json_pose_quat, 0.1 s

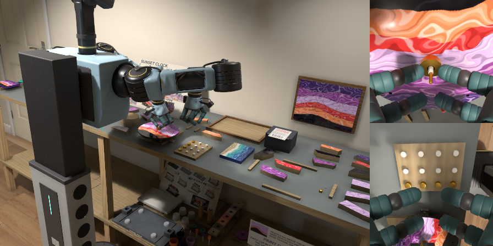R 395 -238 126, 0 0 -100, -100 0 0, 19, tips 19 -18 110, 19 17 109, -19 17 109, -19 -17 109. L 437 -33 45, 17 -4 -99, 22 98 0, 13, tips 19 14 109, 19 -15 109, -19 -12 108, -19 12 108. Base. Camera -676 -919 649, 77 52 -38, 57 -82 4
{"right": {"position": [0.395, -0.238, 0.126], "rotation": [0.002, -0.707, 0.708, 0.001], "gripper": 0.019, "thumb": [0.019, -0.018, 0.110], "index": [0.019, 0.017, 0.109], "middle": [-0.019, 0.017, 0.109], "ring": [-0.019, -0.017, 0.109]}, "left": {"position": [0.437, -0.033, 0.045], "rotation": [0.085, 0.108, 0.990, -0.009], "gripper": 0.013, "thumb": [0.019, 0.014, 0.109], "index": [0.019, -0.015, 0.109], "middle": [-0.019, -0.012, 0.108], "ring": [-0.019, 0.012, 0.108]}, "base": [0.000, 0.000, 0.000]}

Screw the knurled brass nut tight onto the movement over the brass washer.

{"right": {"rotation": [0.001, -0.707, 0.708, 0.000], "index": [0.019, 0.018, 0.109]}, "left": {"position": [0.435, -0.036, 0.044], "rotation": [0.087, 0.190, 0.978, -0.015], "gripper": 0.000, "thumb": [0.019, 0.010, 0.106], "index": [0.019, -0.007, 0.105], "middle": [-0.019, -0.007, 0.105], "ring": [-0.019, 0.007, 0.105]}}
